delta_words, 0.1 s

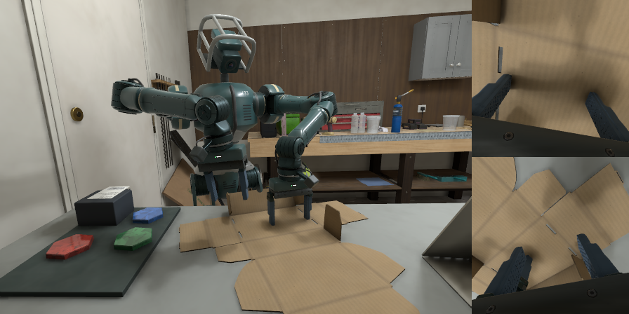R -25 205 540, 13 99 6, -96 11 25, 69. L 145 317 629, 0 100 0, -97 0 -24, 100. Base. Camera 331, -1 20 98, 100 4 0

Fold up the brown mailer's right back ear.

R left 4 down 23 near 36 tipnear 4 ccw 18 tipleft 1 open 1 L down 15 away 1 tipaway 0 close 1 B500500500
